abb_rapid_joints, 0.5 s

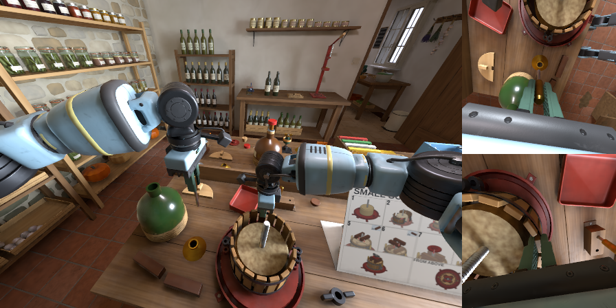R joints 112 26 -106 92 -90 76 -13, 506 -114 153, 0 -2 -100, 98 -18 1, 9. L joints 120 28 -83 101 101 -99 -27, 459 98 341, 0 0 -100, -98 19 0, 15. Torso joints 460. Base. Camera 168 0 635, 83 0 -57, 0 -100 0
T_ROB_R: MoveAbsJ [111.5,25.5,-105.5,92.0,-89.6,76.1,-13.2], vmax, fine, tool0;
T_ROB_R: g_MoveTo 8.6;
T_ROB_L: MoveAbsJ [119.7,27.8,-83.4,100.7,100.7,-99.1,-26.7], vmax, fine, tool0;
T_ROB_L: g_MoveTo 15.2;
Set_torso [460.2];
Set_base [0.0,0.0,0.0];

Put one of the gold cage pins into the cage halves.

T_ROB_R: MoveAbsJ [111.8,26.3,-105.5,95.5,-89.9,76.3,-10.5], vmax, fine, tool0;
T_ROB_R: g_MoveTo 0.4;
T_ROB_L: g_MoveTo 0.0;
Set_base [0.0,-0.2,0.0];
